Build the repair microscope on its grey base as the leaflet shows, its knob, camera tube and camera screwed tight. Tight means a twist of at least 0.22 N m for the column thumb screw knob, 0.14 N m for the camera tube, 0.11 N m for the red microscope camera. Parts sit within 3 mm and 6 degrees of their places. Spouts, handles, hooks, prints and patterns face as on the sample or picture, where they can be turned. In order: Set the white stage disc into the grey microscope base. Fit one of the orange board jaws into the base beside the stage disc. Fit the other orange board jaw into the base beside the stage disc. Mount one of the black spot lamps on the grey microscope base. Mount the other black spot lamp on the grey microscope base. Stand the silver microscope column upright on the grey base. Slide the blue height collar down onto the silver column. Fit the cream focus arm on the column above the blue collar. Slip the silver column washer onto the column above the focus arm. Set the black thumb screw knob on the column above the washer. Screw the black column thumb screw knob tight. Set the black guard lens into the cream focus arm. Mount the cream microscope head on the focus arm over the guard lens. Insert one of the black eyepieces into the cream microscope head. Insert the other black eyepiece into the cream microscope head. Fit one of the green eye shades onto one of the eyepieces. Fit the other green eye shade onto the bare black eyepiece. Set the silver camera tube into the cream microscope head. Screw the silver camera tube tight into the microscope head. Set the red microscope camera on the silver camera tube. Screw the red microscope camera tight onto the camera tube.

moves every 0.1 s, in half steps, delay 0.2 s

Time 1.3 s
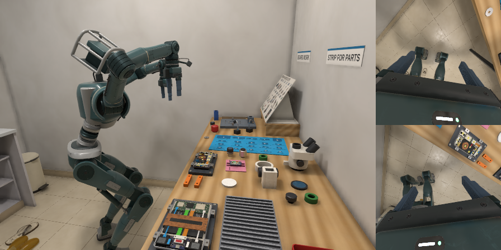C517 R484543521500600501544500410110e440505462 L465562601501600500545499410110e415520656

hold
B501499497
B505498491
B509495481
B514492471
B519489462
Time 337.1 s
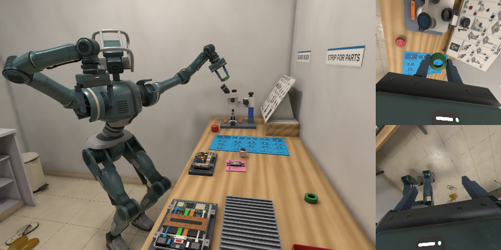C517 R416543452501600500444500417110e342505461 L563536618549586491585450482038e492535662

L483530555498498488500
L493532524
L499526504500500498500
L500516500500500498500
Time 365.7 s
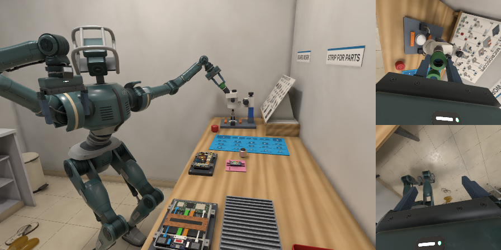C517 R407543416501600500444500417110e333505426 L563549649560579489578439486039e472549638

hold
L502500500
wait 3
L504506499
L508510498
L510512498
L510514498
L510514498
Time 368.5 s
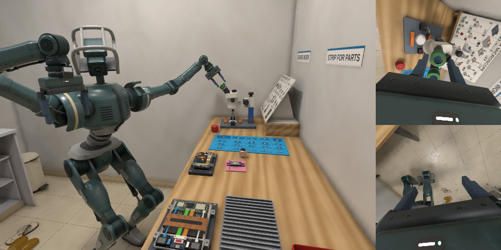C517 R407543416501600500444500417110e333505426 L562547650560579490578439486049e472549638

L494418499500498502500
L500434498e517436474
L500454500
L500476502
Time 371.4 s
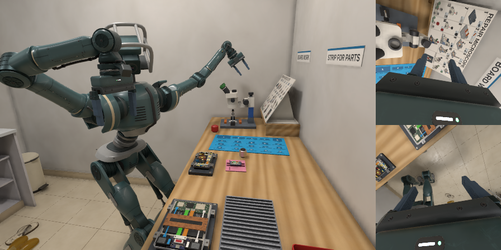C517 R449543406501600500444500417110e375504415 L601529635558581491579441486058e518537623

L477556409503502514500
L477556409501502514500
L477556409501502514500
L479554408502502512500
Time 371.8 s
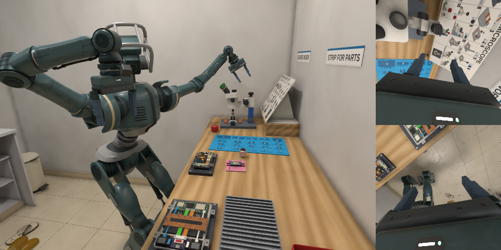C517 R449543406501600500444500417110e375504415 L597539617551585492584448484063e516546626

L479554408502502512500
L477554409501502514500
L477556409501502514500
L479554410502502512500
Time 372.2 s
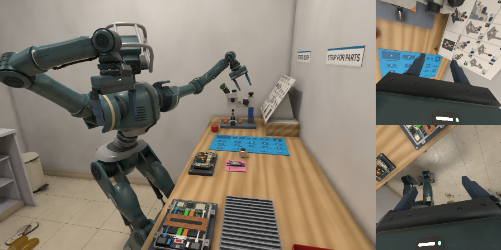C517 R449543406501600500444500417110e375504415 L592551598544590493588456482063e515548627

L479554410502500512500
L477554411503500514500
L477554411501502514500e523478475
L477554411500502512500
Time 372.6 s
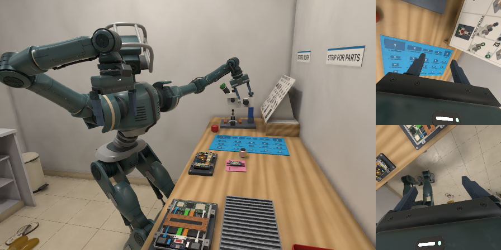C517 R449543406501600500444500417110e375504415 L588563579535594495592465481063e518547624

L477552411502502512500
L477554409503502514500
L479554410500502512500
L479554410500502512500
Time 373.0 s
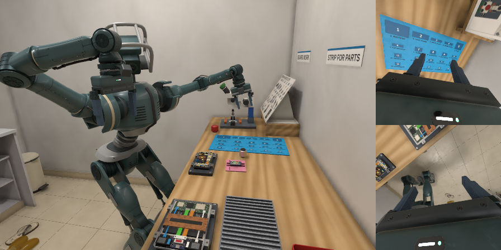C517 R449543406501600500444500417110e375504415 L583574560526597496594474480063e524542618

L477554411502502512500e538478439
L479552410502502512500
L479550410500502512500
L477554409500502512500
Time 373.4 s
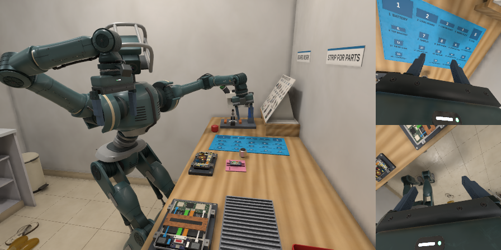C517 R449543406501600500444500417110e375504415 L579586541516599498596483478063e532538607

L477554411502500512500
L477552411502500512500
L480548416500502512500
L485538436500502508500
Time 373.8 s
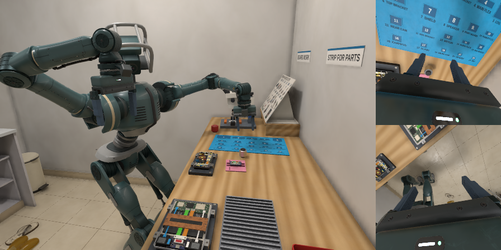C517 R449543406501600500444500417110e375505415 L574597522507600499597493477063e540537591

L489524459499500504500
L493512477500500502500
L498506488500500502500
L499504494
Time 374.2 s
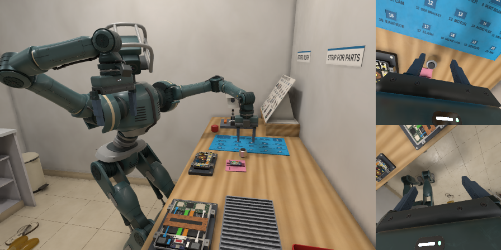C517 R449543406501600500444500417110e375505415 L571605508501600500597499476063e544540577

hold
hold
hold
hold
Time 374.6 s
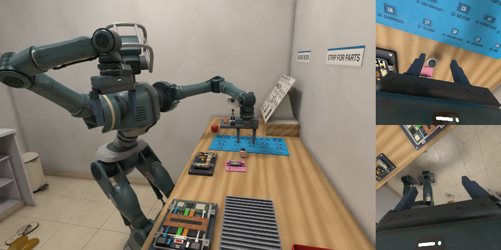C517 R449543406501600500444500417110e375505415 L571606506500600500597500476063e545540575

hold
L500500502
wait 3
L487502484
L475506470e502496479
L475522468498502500500e503500475
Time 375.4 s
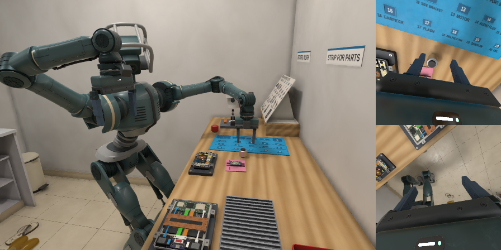C517 R449543406501600500444500417110e375505415 L571606506500600500597500476063e545540576

L483538477
L489548488
L497544495500500498500
L500536498
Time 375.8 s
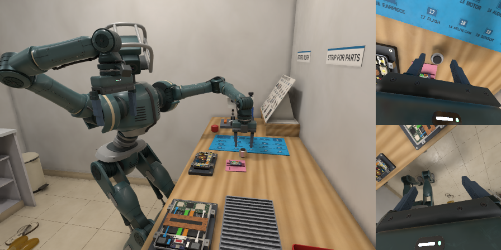C517 R449543406501600500444500417110e375505415 L566611500500600499597500476063e545541571

L500526500
hold
hold
hold
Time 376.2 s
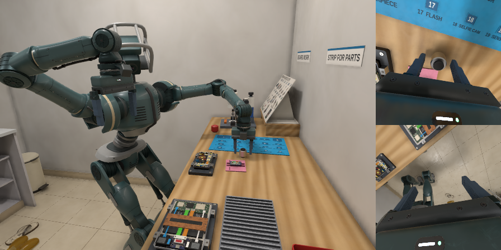C517 R449543406501600500444500417110e375505415 L566619500501600499597499476063e546544570

L500500500
hold
L500500500500500500460
L500500500500500500460
L500500500500500500460
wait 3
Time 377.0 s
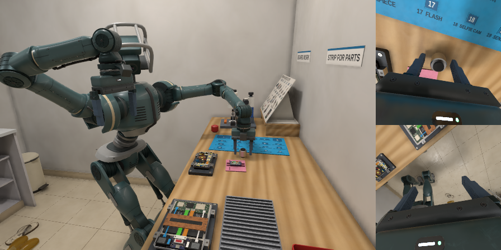C517 R449543406501600500444500417110e375504415 L566619500501600499597499476063e546544570

L500500500500500500460
L500500500500500500460
L500500500500500500463
hold
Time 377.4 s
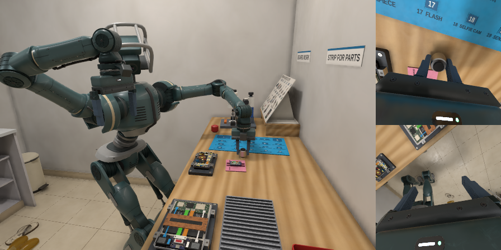C517 R449543406501600500444500417110e375504415 L566619500501600499597499476036e546544570

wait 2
L502484500
L502464500
L502440500
L500426500
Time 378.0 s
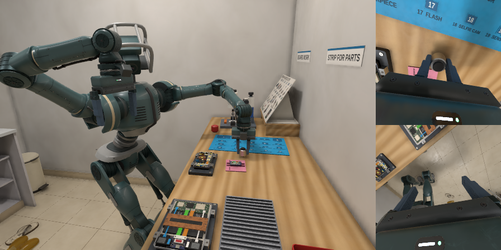C517 R449543406501600500444500417110e375505415 L566617500501600499597499476035e546544570

L500412500
L500410500
L500424500
L500448500e495474497
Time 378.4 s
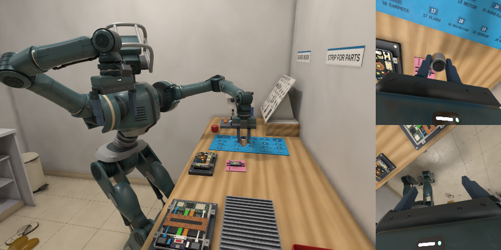C517 R449543406501600500444500417110e375505415 L566601500501600499597499476035e545538572

L500474500
hold
L500500500
hold
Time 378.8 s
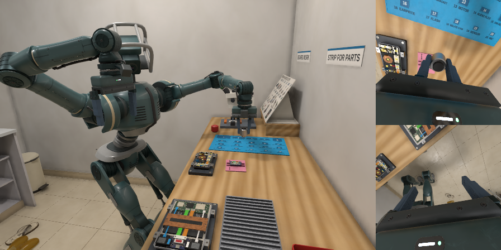C517 R449543406501600500444500417110e375504415 L566591500501600499597499476035e544533572

hold
B498503503
B496508509
B493514516
B490520523
B487525528
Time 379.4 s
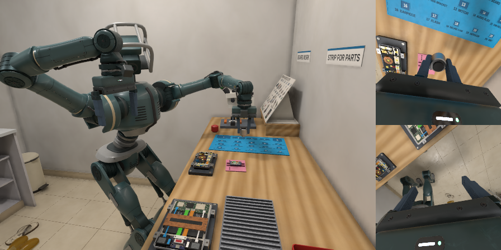C517 R450544407501600500445501417110e377504416 L566591503501600499597499477035e543533575

B485529533
B484533537
B483535539
L500500500 B482536540
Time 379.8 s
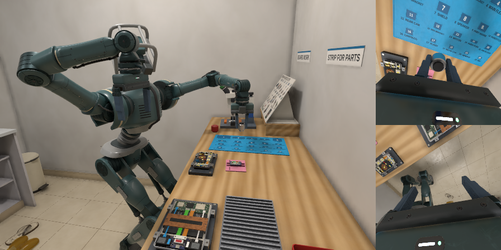C517 R461543421501600500451500413110e386504424 L569591525501600499599499484035e540533595

B481536541
B482535541
B483533538
B484531535
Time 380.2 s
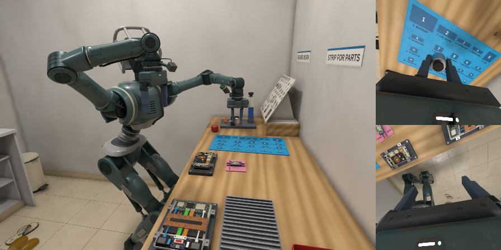C517 R474543442500600500462500407110e400504437 L570592558501600499600499496035e533533625

B486527531
B489522526
B492517519
B495512513
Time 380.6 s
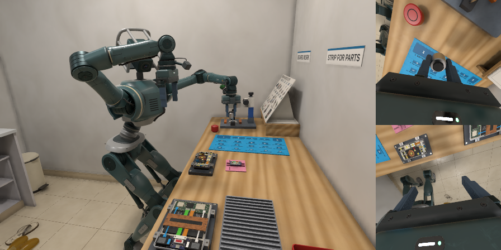C517 R484543463500600500472500404110e411504449 L567592588501600499600499507035e523533650

B497506507
hold
hold
hold
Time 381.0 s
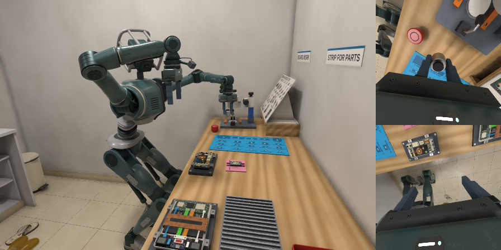C517 R488543471500600500476500403110e415504455 L565592600501600499599499511035e519533660

hold
hold
hold
L500478500500492500500
L500452500500484500500
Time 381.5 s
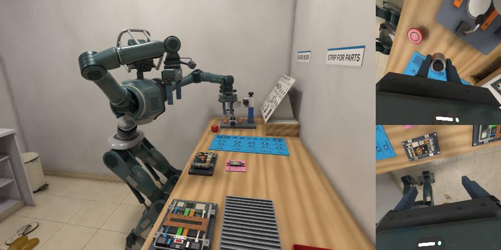C517 R488543471501600500476500403110e415504454 L565592600501600499599499511035e519533660

L500422498500476498500
L500404500500470498500
L502394502500466498500
L503394505500464500500
